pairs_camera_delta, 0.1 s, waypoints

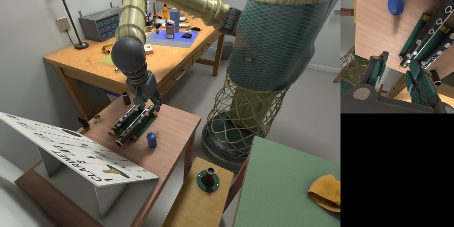R -73 -41 617, 15 47 87, -93 -22 28, 51. Base. Camera 1369, -4 -72 -69

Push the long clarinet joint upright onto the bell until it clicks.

position x=-34 y=+3 z=+19 rotation rx=+1.4 ry=+5.3 rz=+5.2 | base forward=+0 left=+0 turn_left=+0.0
